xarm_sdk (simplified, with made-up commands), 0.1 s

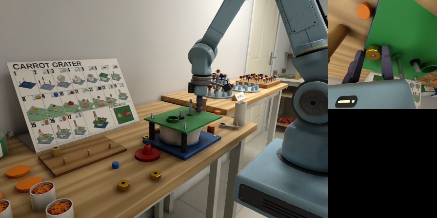R 415 26 108, 1 0 -100, -59 80 0, 37. Camera -3 691 328, 64 -72 -28, -75 -67 2
arm.set_servo_cartesian([414.6, 26.5, 107.9, -179.7, 0.2, -143.5])
arm.set_gripper_position(438)

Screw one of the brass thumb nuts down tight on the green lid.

arm.set_servo_cartesian([410.0, 20.5, 107.9, -179.5, -0.2, -116.0])
